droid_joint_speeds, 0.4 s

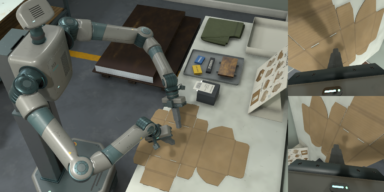R joints 57 33 -66 97 54 -64 134, 714 -83 899, 42 38 -82, -86 -14 -50, 0. L joints 69 32 -89 86 73 -47 124, 721 71 851, 30 -44 -85, 86 -26 44, 0. Torso joints 765. Base. Camera 897 -1121 2290, -21 68 -71, 97 26 -4

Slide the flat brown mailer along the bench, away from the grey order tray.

[-0.10, -0.03, -0.01, -0.08, -0.07, 0.09, -0.01, 1.00, 0.00, 0.00, 0.00, 0.00, 0.00, 0.00, 0.00, 1.00, 0.000, 0.000, 0.000, 0.000]
